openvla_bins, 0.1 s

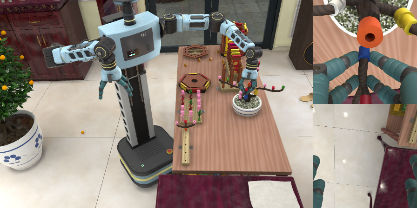R -178 -49 1226, 9 76 64, 99 -10 -3, 112, tips 19 -66 131, 19 66 131, -19 66 131, -19 -66 131. L 512 -73 1596, -5 91 41, 90 22 -38, 8, tips 19 11 131, 19 -13 131, -19 -13 130, -19 8 130. Base. Camera 1197, -9 -76 -64

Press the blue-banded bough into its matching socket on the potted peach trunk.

128 128 128 128 128 128 255 128 128 128 128 128 128 128 128 128 128 128 128 128 129 128 128 128 128 0 128 128 128 128 128 128 128 128 128 128 128 128 128 128 128
